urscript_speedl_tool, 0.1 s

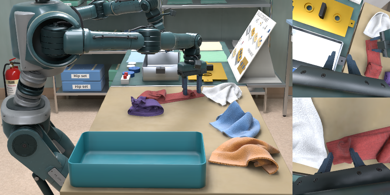R 173 558 1747, 0 100 0, -92 0 -39, 52. L 80 419 1938, 35 94 0, 2 -1 -100, 36. Base. Camera 576, -1 32 95, 100 3 0

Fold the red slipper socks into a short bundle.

speedl(in_tool([0.000, 0.000, 0.022, 0.00, 0.00, 0.00]), a=5) # right
rq_move(134) # right
speedl(in_tool([0.000, 0.000, 0.000, 0.00, 0.00, 0.00]), a=5) # left
rq_move(172) # left
set_base([0.000, 0.000, 0.00])
